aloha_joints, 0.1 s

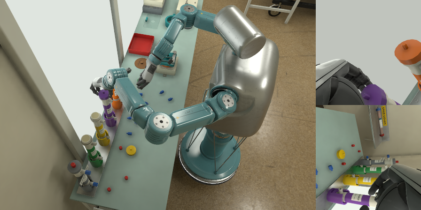R joints 102 6 -88 96 64 -47 -14, 494 161 259, 60 14 -79, -21 98 1, 14, tips 18 27 107, 17 67 107, 6 44 74. L joints 120 54 -104 93 79 -63 40, 610 300 280, -1 0 -100, -100 5 1, 44, tips 17 -16 125, 21 -76 126, 4 -76 125. Torso joints 259. Base. Camera 136 873 1254, 18 -52 -83, -93 -37 3
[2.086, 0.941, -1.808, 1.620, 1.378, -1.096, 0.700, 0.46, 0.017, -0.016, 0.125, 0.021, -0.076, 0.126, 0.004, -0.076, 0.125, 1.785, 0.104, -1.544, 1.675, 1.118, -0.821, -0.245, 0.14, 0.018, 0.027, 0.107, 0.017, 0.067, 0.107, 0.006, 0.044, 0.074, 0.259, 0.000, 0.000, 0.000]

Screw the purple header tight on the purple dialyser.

[2.031, 0.970, -1.739, 1.538, 1.577, -1.028, 0.262, 0.30, 0.017, -0.041, 0.119, 0.020, -0.059, 0.122, 0.004, -0.067, 0.123, 1.785, 0.104, -1.544, 1.675, 1.118, -0.822, -0.245, 0.14, 0.018, 0.027, 0.107, 0.017, 0.067, 0.107, 0.006, 0.044, 0.074, 0.259, 0.000, 0.000, 0.000]
